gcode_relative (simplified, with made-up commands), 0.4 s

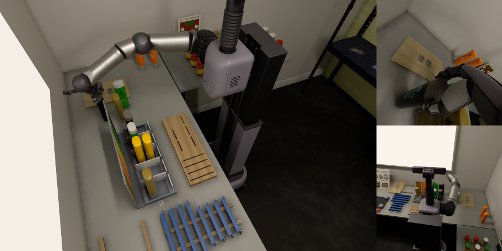R 596 -214 144, 0 0 -100, -37 -93 0, 48, tips 13 8 105, 20 69 106, 5 70 105, -8 34 55. Base. Camera 495 666 955, -24 -55 -80, -93 37 1

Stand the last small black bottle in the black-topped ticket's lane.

G91 G1 X0.4 Y-0.6 Z17.9 A0.0 B0.0 C0.0 S30.1
M100 (thumb) 1.2 15.4 -5.1
M100 (index) -1.0 -10.5 -1.2
M100 (middle) 0.1 -9.1 -2.5
M100 (ring) 0.0 0.0 -1.4
